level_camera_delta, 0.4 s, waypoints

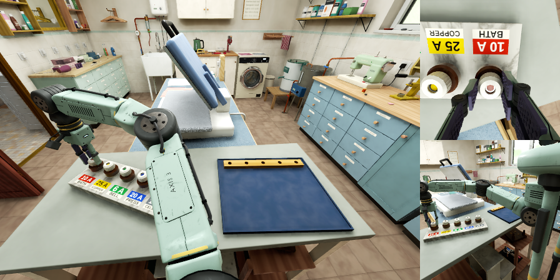R -458 418 430, 0 100 0, -95 0 31, 34. Base. Camera 504, 0 60 80, 100 0 0

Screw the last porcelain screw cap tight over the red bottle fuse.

R500499499500594500495 B500501500
